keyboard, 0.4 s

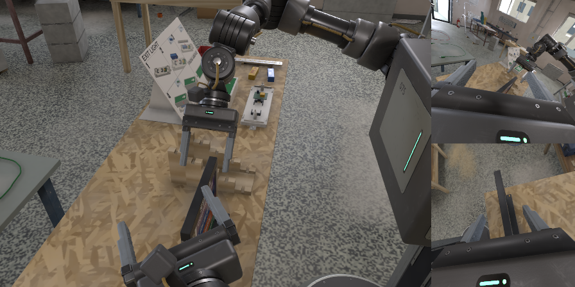R -27 492 554, -15 77 -63, -97 0 23, 81. L -68 365 309, -36 7 93, 91 -19 37, 110. Base. Camera 1570, 0 62 78, 100 1 0

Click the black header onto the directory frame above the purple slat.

R> d13 r46 w56 z25
